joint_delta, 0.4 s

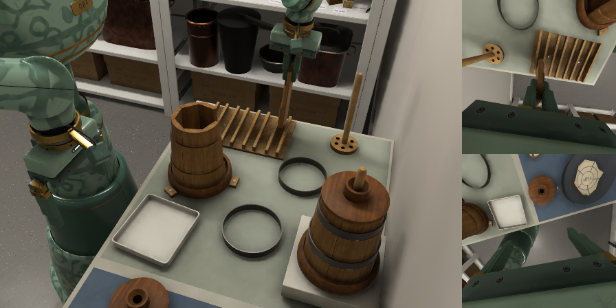R joints 68 62 -110 117 -141 72 -135, 300 -291 253, -1 0 -100, 0 -100 0, 110. L joints 46 24 -58 50 80 -88 137, 494 277 177, -4 0 -100, -100 -2 4, 11. Torso joints 634. Base. Camera 713 -644 796, -28 67 -69, 93 38 0

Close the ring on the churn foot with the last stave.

R499499500500499500501500 L503498444609511453354489 B500500500
